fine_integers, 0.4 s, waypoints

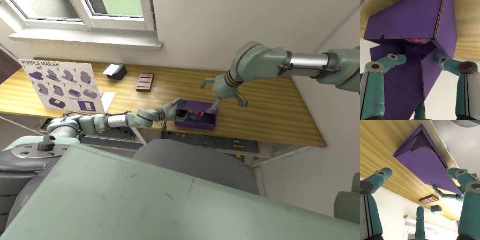R 477 -30 252, 25 24 -94, -46 88 10, 118, tips 0 -67 147, 58 34 146, -58 34 146. L 476 110 116, 71 -51 -49, 13 77 -62, 62, tips 0 39 146, 34 -20 146, -34 -20 147. Base. Head 15 59. Camera 91 18 664, 49 13 -86, 26 -97 0
47704,-3039,25157,-6489,27468,2526,11786,0,-6699,14680,5785,3353,14648,-5780,3378,14633,47575,10951,11647,-1861,21924,-8387,6215,0,3874,14643,3386,-1958,14634,-3400,-1987,14682,0,0,0,2615,10317

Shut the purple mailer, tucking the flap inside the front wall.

51984,3279,24158,-8825,28229,-296,11861,0,-6698,14675,5808,3359,14630,-5875,3427,14607,47602,10974,11588,-1851,21926,-8407,6129,0,3954,14572,3407,-1961,14633,-3223,-1866,14648,2,1,-1,2595,10319
